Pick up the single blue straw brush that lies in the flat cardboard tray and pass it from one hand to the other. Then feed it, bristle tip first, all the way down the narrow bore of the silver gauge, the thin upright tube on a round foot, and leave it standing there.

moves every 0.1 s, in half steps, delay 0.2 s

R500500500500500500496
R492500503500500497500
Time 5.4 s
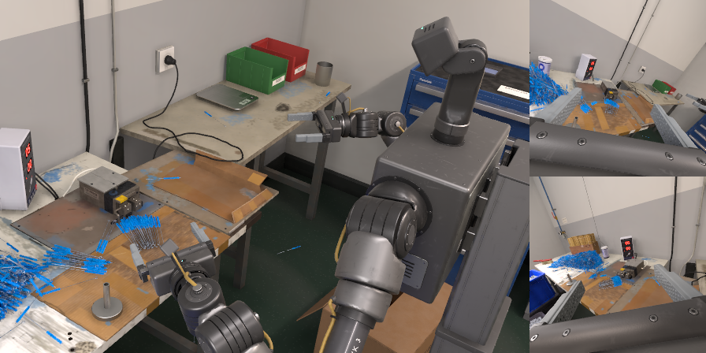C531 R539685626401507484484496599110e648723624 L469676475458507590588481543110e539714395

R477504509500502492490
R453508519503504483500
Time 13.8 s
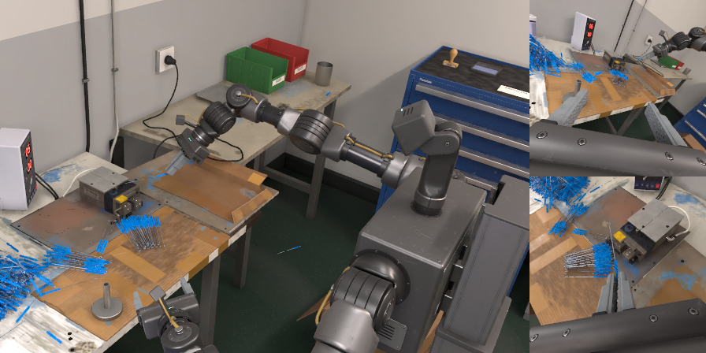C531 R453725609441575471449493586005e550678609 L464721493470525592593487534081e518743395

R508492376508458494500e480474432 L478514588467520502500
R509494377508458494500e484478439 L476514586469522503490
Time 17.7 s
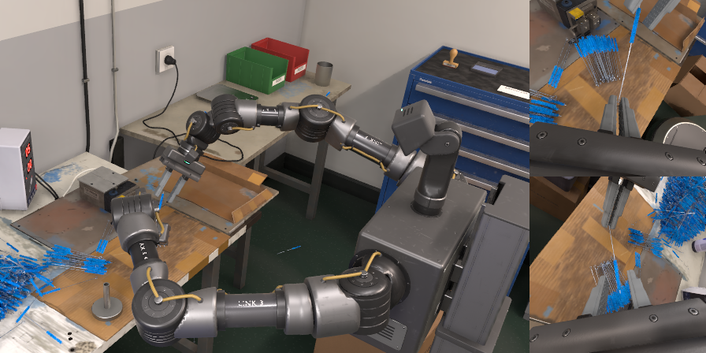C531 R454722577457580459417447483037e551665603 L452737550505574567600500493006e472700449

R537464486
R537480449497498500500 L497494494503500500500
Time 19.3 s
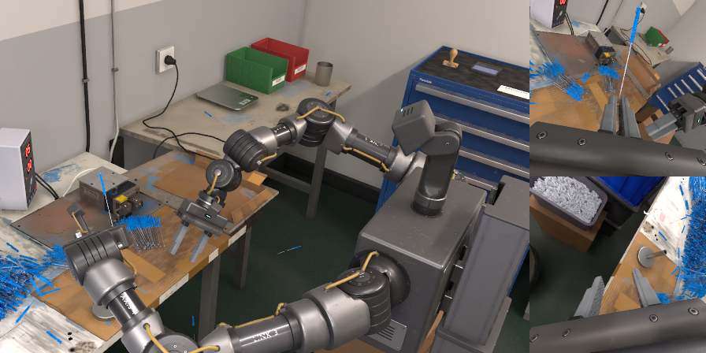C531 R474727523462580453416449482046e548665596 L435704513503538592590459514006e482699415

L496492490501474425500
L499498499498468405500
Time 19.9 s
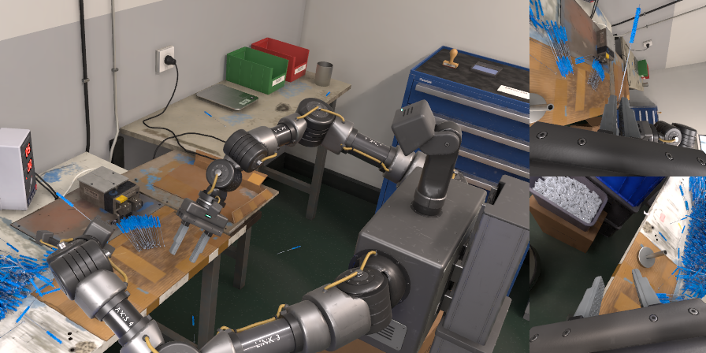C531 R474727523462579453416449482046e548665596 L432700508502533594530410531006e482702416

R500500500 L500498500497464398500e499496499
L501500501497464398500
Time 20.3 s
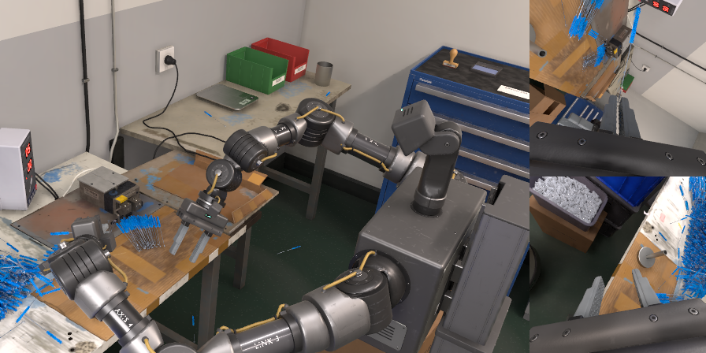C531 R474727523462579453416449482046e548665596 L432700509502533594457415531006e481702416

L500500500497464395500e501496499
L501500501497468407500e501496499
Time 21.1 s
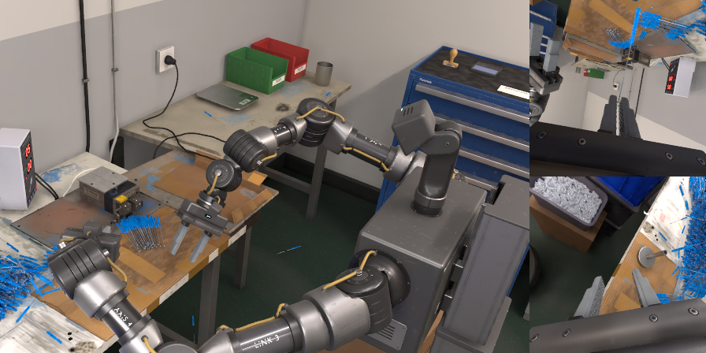C531 R474727523462579453416449482046e548665596 L432700509503533594400498503006e481702417

hold
L500500500500500500500
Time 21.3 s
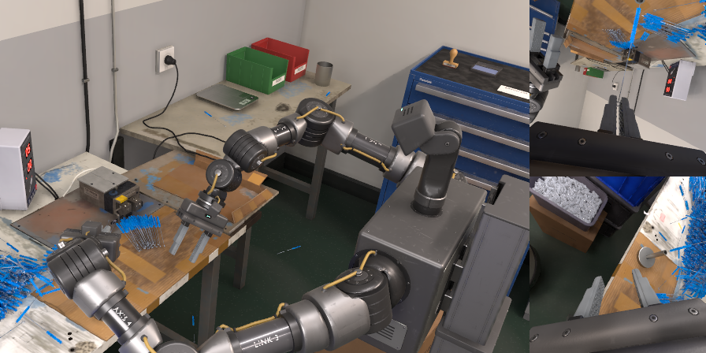C531 R474727523462579453416449482046e548665596 L433700509503533594400500503006e481702417

hold
L500504500
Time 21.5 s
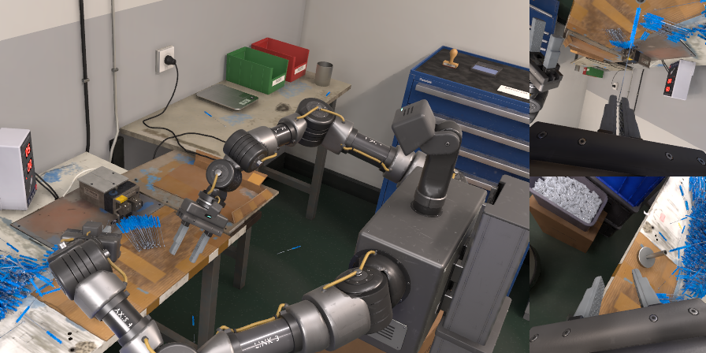C531 R474727523462579453416449482046e548665596 L432700508503533594400500503006e481702417

L501508501
L501512501
L500512500
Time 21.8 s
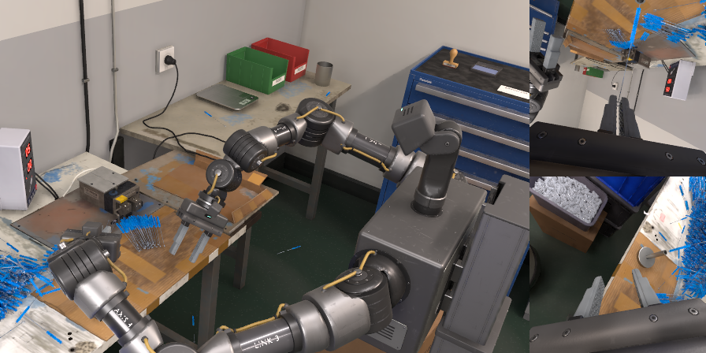C531 R474727523462579453416449482046e548665596 L432700509503533594400500503006e481702417

L500516500
L500518500
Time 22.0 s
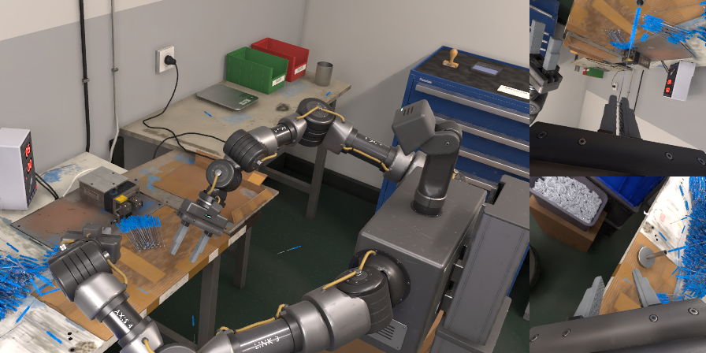C531 R474727523462579453416449482046e548665596 L433702509503533594400500503006e482703416

hold
hold
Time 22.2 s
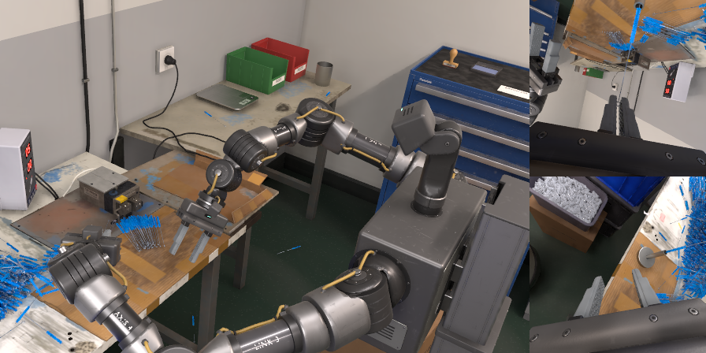C531 R474727523462579453416449482046e548665596 L432704509503533594400500503006e482704416

L501500501
hold
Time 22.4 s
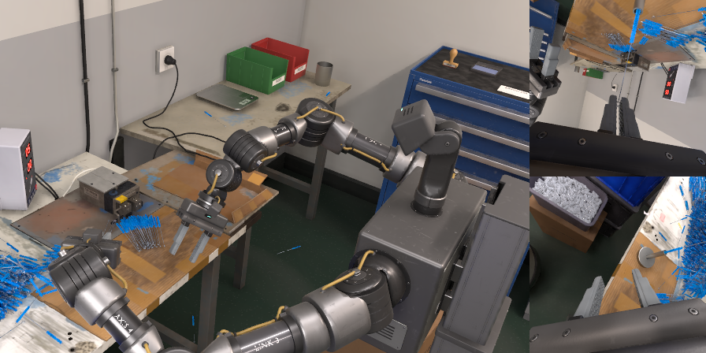C531 R474727523462579453416449482046e548665596 L432705509503533594400500503006e482705416

hold
L500516500
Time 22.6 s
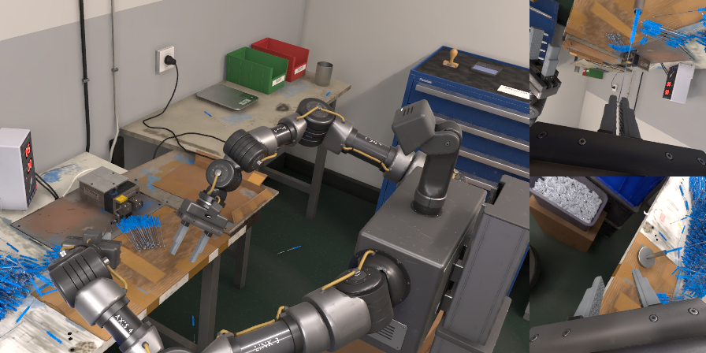C531 R474727523462579453416449482046e548665596 L433705509503533594400500503006e482705416

L500532500
L500546500
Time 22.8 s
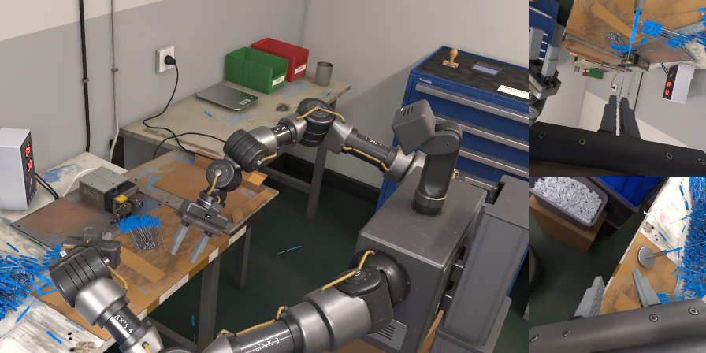C531 R474727523462579453416449482046e548665596 L432706509503533594400500503006e482705416

L500550500
L500548500
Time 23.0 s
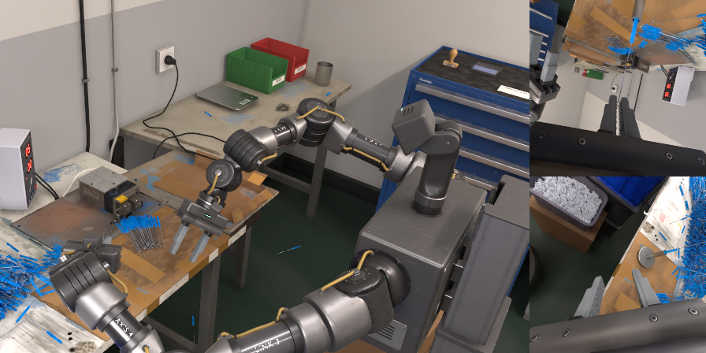C531 R474727523462579453416449482046e548665596 L432710509503533594400500503006e483707415

L500540500
L500528500
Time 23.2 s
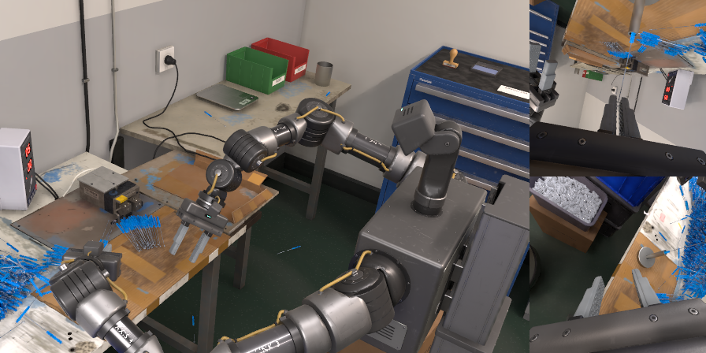C531 R474727523462579453416449482046e548665596 L432715509503533594400500503006e484710415

L500518500
hold
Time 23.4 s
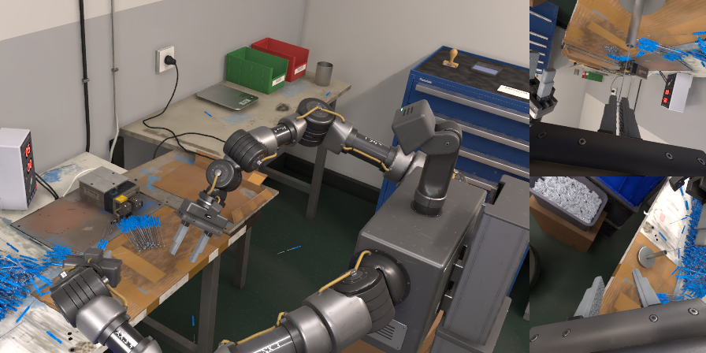C531 R474727523462579453416449482046e548665596 L432718509503533594400500503006e484711414

hold
hold
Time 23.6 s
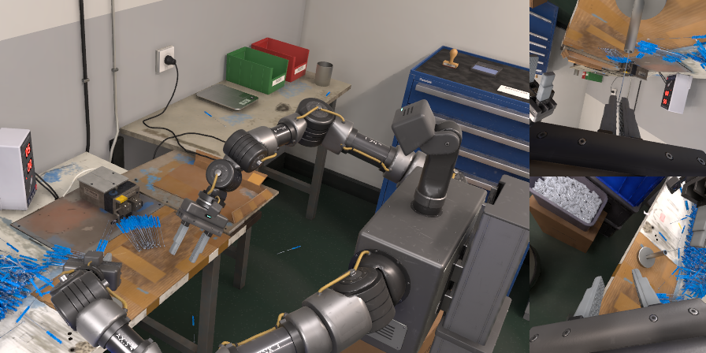C531 R474727523462579453416449482046e548665596 L432719509503533594400500503006e484712414

L501500501499500499526
hold
hold
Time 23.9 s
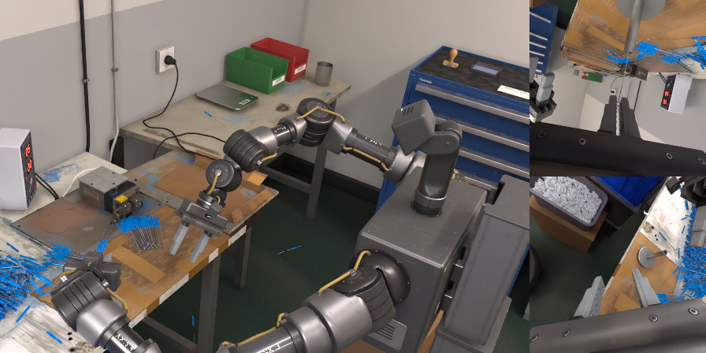C531 R474727523462579453416449482046e548665596 L432719509503533594400500503006e484712414

hold
hold
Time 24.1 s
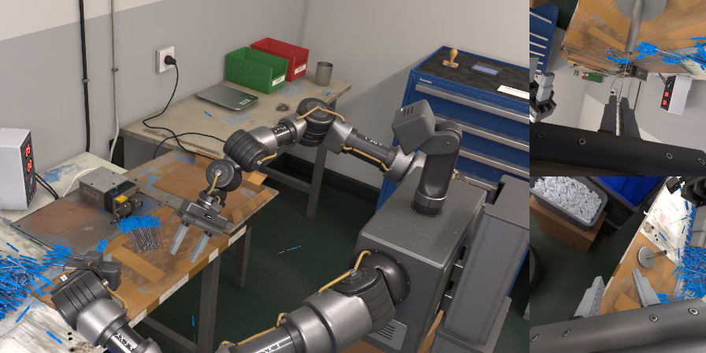C531 R474727523462579453416449482046e548665596 L432719509503534594400500503020e484712414

L501498499
L501496496501500501505
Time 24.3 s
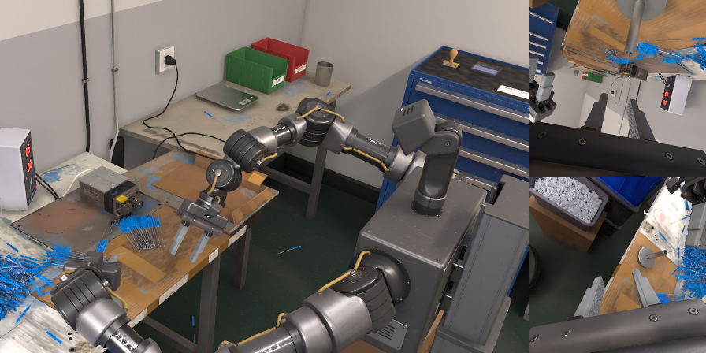C531 R474727523462579453416449482046e548665596 L432719509503534594400500503032e484712414

L500486480
L498472459500500500509
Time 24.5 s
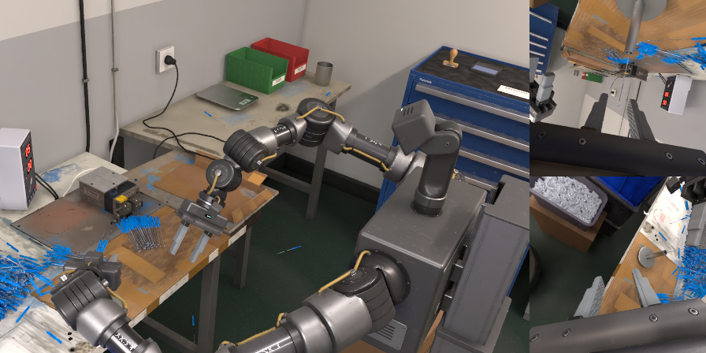C531 R474727523462579453416449482046e548665596 L433719509503533594400500503037e484712414

L497454432
L498444417500500500504
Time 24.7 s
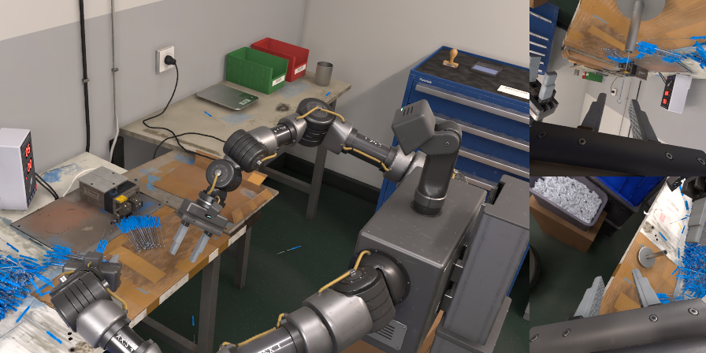C531 R474727523462579453416449482046e548665596 L432717505503533594400500503046e485710412

L498446419
L500460441e511462472
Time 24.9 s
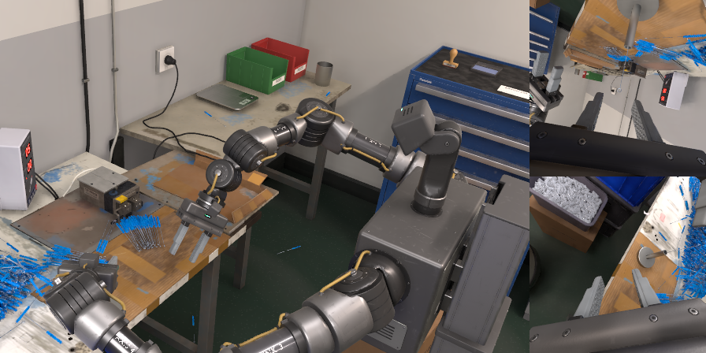C531 R474727523462579453416449482046e548665596 L432711497502533594400500503050e487706408

L500478469e507476484
Le504488493
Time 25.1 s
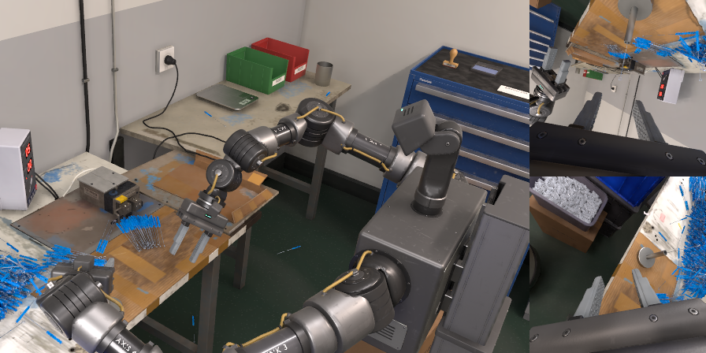C531 R474727523462579453416449482046e548665596 L432707490502533594400500502050e488702405

hold
hold
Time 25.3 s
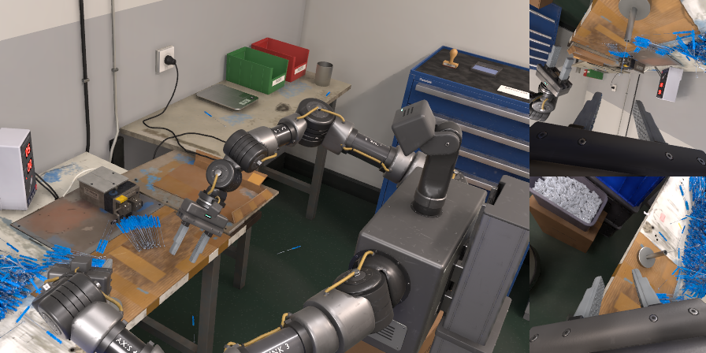C531 R474727523462579453416449482046e548665596 L432706489502533594400500503050e488701404

hold
hold
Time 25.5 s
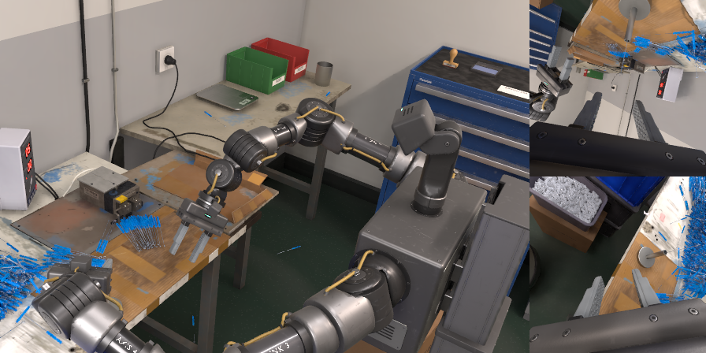C531 R474727523462579453416449482046e548665596 L432706489502533594400500503050e488700404

hold
hold
L500498500
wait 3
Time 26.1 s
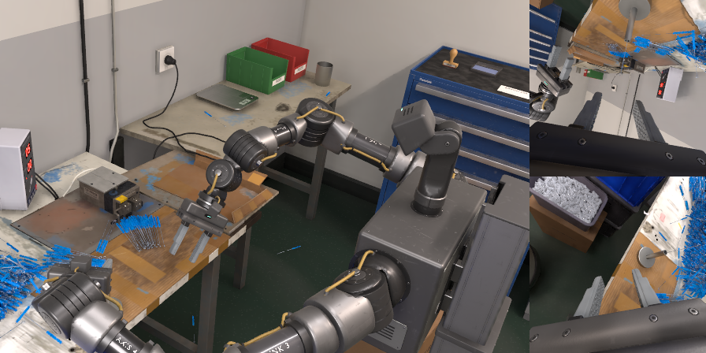C531 R474727523462579453416449482046e548665596 L432706489502533594400500503050e488700404

hold
hold
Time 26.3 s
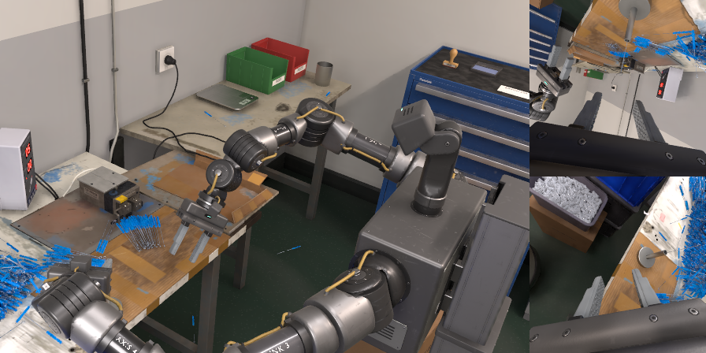C531 R474727523462579453416449482046e548665596 L432706489503533594400500503050e488700404

hold
hold
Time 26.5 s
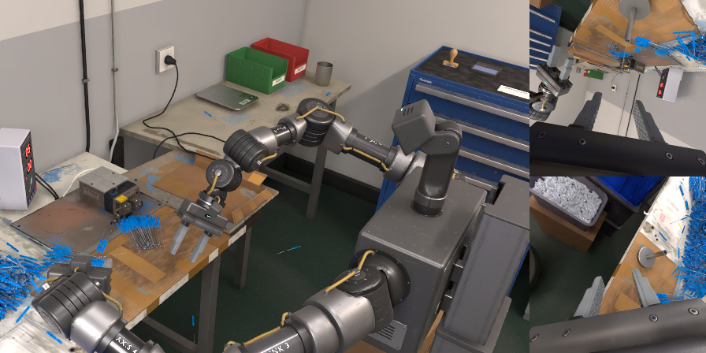C531 R474727523462579453416449482046e548665596 L432706489503533594400500503050e488700404

hold
hold
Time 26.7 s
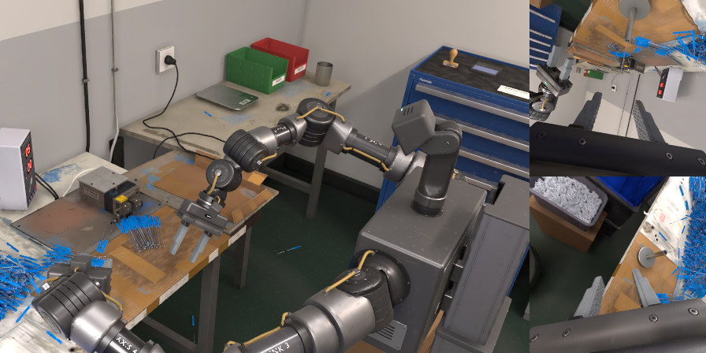C531 R474727523462579453416449482046e548665596 L432706489503533594400500503050e488700404

done
